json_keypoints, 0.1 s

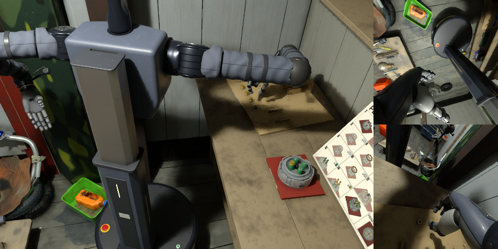R 401 -436 901, -1 0 -100, -7 100 0, 11, tips 15 28 124, 15 65 125, 6 44 75, -10 40 66, -21 39 60. L 11 376 912, -63 -77 -9, -1 -11 99, 96, tips 15 12 123, 21 -106 124, 4 -106 125, -13 -107 122, -28 -104 102. Base. Camera -802 -437 1798, 70 19 -69, 25 -97 -1
{"right": {"points": [401.4, -436.2, 1020.7, 401.7, -451.7, 900.7, 399.4, -420.6, 900.7], "thumb": [14.9, 28.0, 124.0], "index": [15.2, 64.8, 125.2], "middle": [6.2, 43.6, 74.7], "ring": [-9.6, 40.5, 65.7], "little": [-21.4, 39.1, 59.7]}, "left": {"points": [86.3, 469.3, 922.7, 10.5, 370.2, 969.5, 11.8, 382.6, 854.2], "thumb": [15.1, 12.0, 123.1], "index": [21.1, -105.7, 124.2], "middle": [4.0, -106.2, 125.3], "ring": [-12.5, -106.9, 121.5], "little": [-28.1, -104.4, 102.2]}, "base": [0.0, 0.0, 0.000]}

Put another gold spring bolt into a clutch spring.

{"right": {"points": [429.6, -420.7, 1010.6, 430.3, -437.1, 890.7, 429.6, -405.7, 890.5], "thumb": [14.5, 27.4, 124.2], "index": [15.0, 65.3, 125.2], "middle": [6.1, 43.5, 74.7], "ring": [-9.6, 40.4, 65.8], "little": [-21.0, 39.0, 60.0]}, "left": {"points": [86.2, 469.4, 922.6, 10.5, 370.3, 969.5, 11.7, 382.7, 854.1]}}
